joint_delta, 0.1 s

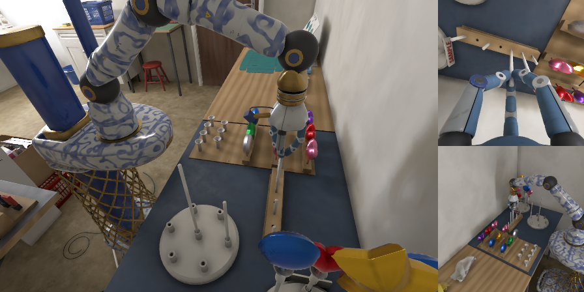R joints 4 44 -7 67 6 68 -86, 631 -78 208, 1 0 -100, 25 97 0, 3, tips 0 -9 146, 8 5 148, -8 5 148. Torso joints 574. Base. Camera 601 -533 600, -23 73 -64, 97 24 -7

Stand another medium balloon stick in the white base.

R501495500485498521501497t500506497i486496493m515495492 B500500500
